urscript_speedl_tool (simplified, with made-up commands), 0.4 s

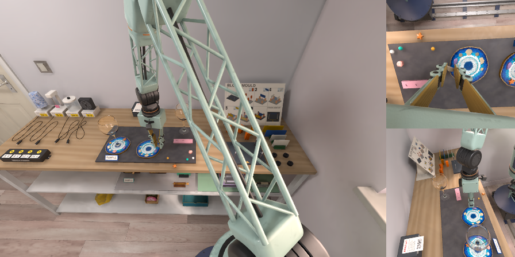R -210 715 653, 0 100 1, -98 0 20, 24. Base. Camera 784, 0 67 74, 100 0 0

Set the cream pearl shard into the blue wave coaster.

speedl(in_tool([0.020, 0.062, -0.008, 0.00, 0.01, -1.36]), a=5)
rq_move(223)
set_base([0.000, 0.000, 0.000])
